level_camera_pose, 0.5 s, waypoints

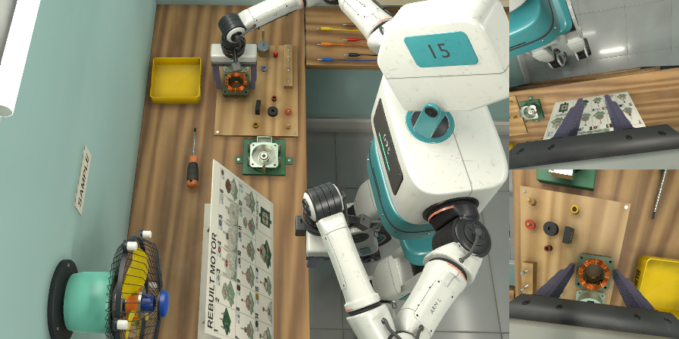R -65 1549 1103, 1 100 0, -100 1 2, 94. L 121 1295 473, 0 100 0, -2 0 -100, 51. Base. Camera 1578, 0 89 46, 100 1 0
R484887526501600500400501502094 L530824368500600500498500400051 B500500500

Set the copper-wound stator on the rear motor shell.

R484887526500600500400500503068 L530824368500600500499500400051 B499500500
